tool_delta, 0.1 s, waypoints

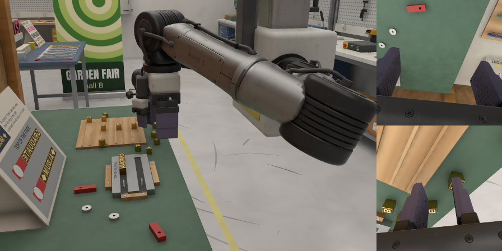R -165 486 1387, 0 100 0, 57 0 82, 33. L -49 241 690, 0 100 0, 19 0 -98, 94. Base. Camera 551, 0 34 94, 100 0 0

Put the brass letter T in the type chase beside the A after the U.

R548586500500500473500 L500500500500500500500 B501500500
